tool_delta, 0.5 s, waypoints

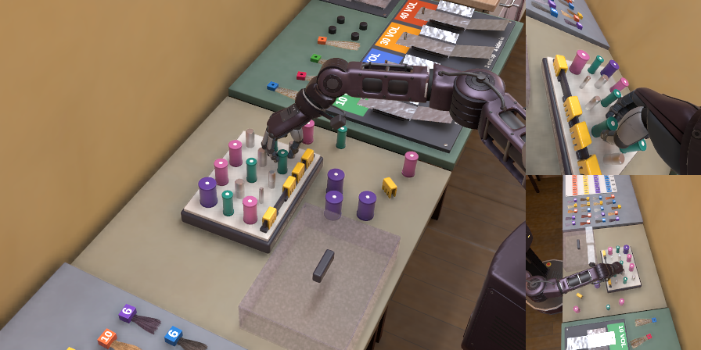R 36 961 1037, -2 100 0, -99 -2 -16, 18, tips 13 23 104, 20 54 105, 5 53 106, -8 36 47, -18 35 43. Base. Camera 1049, 0 70 71, 100 1 0

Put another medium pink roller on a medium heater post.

R500487471500500498518t500492500i500510500m500511500r500498504l500500503 B500500500
